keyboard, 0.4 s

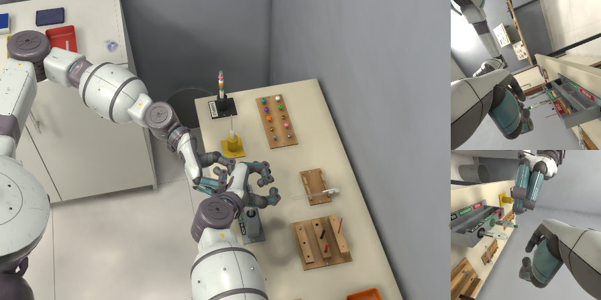R 82 1256 808, 85 46 25, -25 -7 97, 5, tips 24 40 133, 26 76 136, 9 55 92. L -18 1292 848, 96 20 -17, 16 7 98, 10, tips 24 -36 133, 26 -80 135, 9 -54 93. Base. Camera 2241, -3 81 59, 100 3 0

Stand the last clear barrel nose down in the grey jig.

R> d51 f5 s23 k1 q4 j2 x1 L> d7 r42 w20 q2 j9
